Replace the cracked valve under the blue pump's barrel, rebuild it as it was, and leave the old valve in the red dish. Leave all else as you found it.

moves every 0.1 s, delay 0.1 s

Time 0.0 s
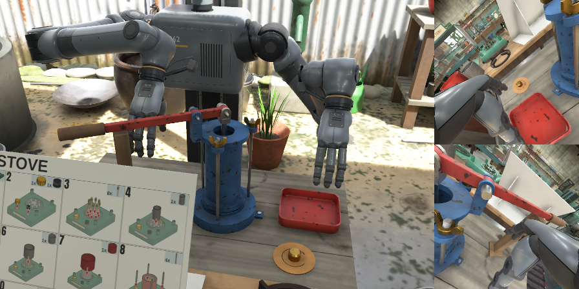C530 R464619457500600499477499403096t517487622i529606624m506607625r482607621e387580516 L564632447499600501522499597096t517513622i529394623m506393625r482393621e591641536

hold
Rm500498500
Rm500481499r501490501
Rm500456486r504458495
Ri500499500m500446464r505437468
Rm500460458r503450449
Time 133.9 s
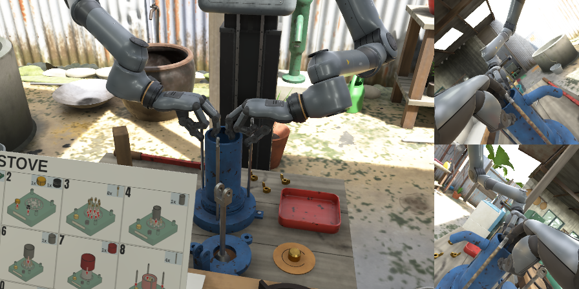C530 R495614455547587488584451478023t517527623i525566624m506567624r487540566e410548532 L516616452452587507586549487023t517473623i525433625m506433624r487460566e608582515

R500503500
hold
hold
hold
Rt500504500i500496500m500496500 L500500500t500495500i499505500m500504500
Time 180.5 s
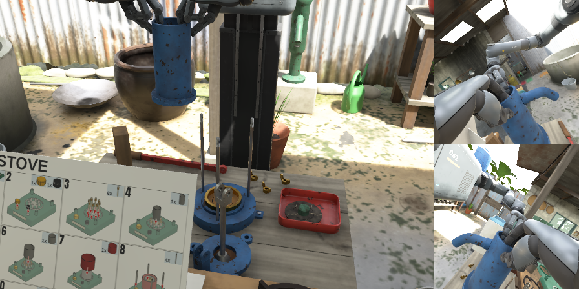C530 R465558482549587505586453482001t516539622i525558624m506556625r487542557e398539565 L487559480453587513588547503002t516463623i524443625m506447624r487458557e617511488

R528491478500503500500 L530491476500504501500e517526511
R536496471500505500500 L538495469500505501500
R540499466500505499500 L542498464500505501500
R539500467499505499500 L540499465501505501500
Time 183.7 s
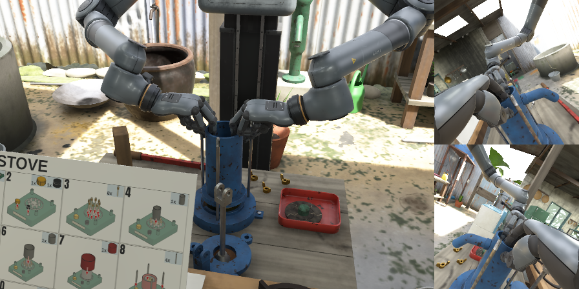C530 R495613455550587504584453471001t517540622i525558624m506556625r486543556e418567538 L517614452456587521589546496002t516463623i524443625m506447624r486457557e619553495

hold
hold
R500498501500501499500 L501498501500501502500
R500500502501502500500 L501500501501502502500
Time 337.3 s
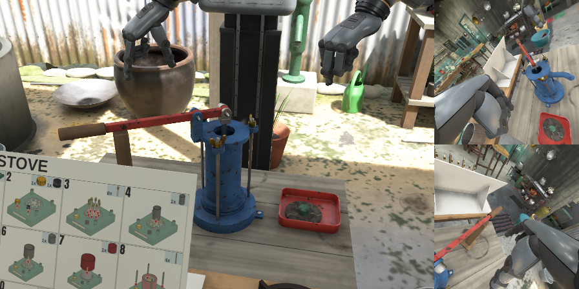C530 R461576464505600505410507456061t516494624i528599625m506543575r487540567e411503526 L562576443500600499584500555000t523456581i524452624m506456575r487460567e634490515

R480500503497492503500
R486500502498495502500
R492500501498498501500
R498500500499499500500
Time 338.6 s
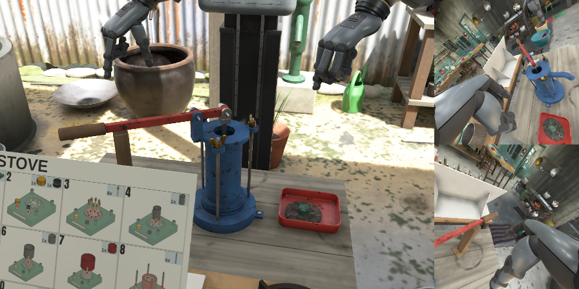C530 R451576465500600500417500445061t516494624i528599625m506543575r487540567e405503537 L562576443500600499584500555045t519484622i527412628m506433618r487449607e634490515

Lt500511497m500483499r497472500
Lt500504499r499488498
Lm500495500
hold
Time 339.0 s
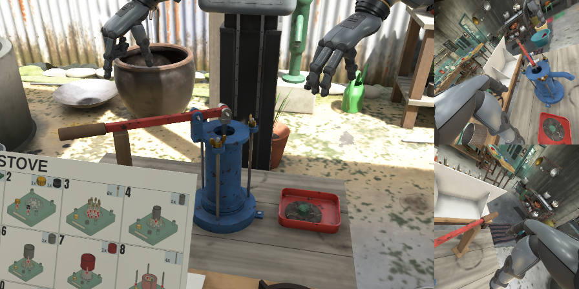C530 R451576465500600500417500445061t516494624i528599625m506543575r487540567e405503537 L562576443500600499584500555096t517512622i529399625m506395624r482395622e634490515

hold
hold
hold
hold
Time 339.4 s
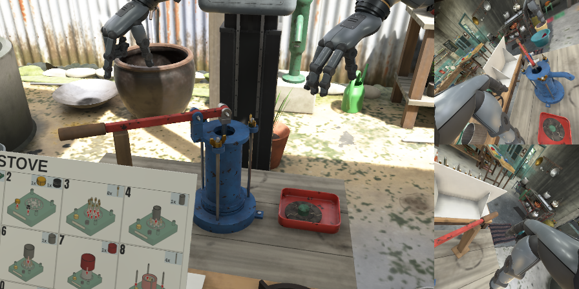C530 R451576465500600500417500445061t516494624i528599625m506543575r487540567e405503537 L562576443500600499584500555096t517513622i529399625m506393625r482394621e634490515

hold
hold
hold
hold
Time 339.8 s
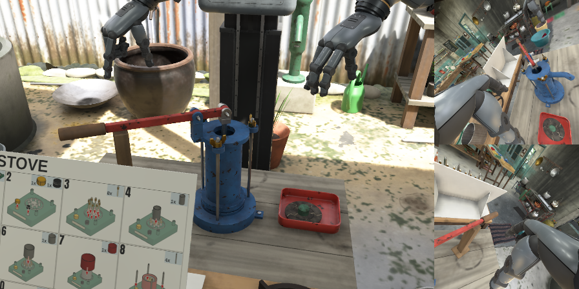C530 R451576465500600500417500445061t516494624i528599625m506543575r487540567e405503537 L562576443500600499584500555096t517513622i529399625m506393625r482394621e634490515

done
